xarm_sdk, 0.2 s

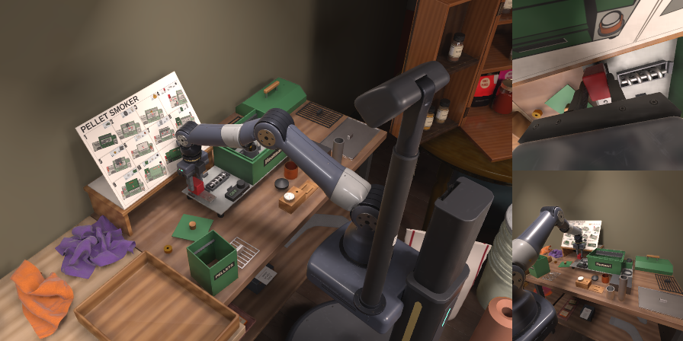R 670 177 81, 0 0 -100, 12 -99 0, 35. Base. Camera -396 919 1278, 53 -52 -66, -71 -71 -1
arm.set_servo_cartesian([670.1, 177.1, 81.3, 180.0, 0.0, 7.0])
arm.set_gripper_position(274)
base.move(0.0, 0.0, 0.0)

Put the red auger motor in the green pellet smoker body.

arm.set_servo_cartesian([670.4, 177.2, 74.3, 180.0, 0.0, 7.0])
arm.set_gripper_position(3)
base.move(-0.1, 0.0, 0.0)
